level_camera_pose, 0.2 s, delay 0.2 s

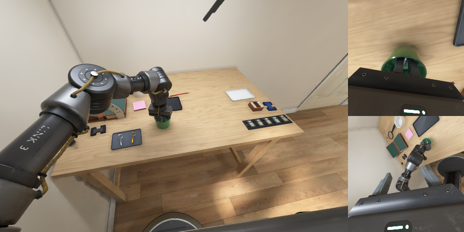R 58 52 468, -58 81 12, 78 59 -19, 80. L -66 560 472, 1 100 2, -98 1 21, 13. Base. Camera 583, 0 73 68, 100 0 0
R514513367442581512578559481080 L483640368501600502402501521013 B500500500

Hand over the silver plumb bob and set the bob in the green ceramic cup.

L484641368501600502402501521000
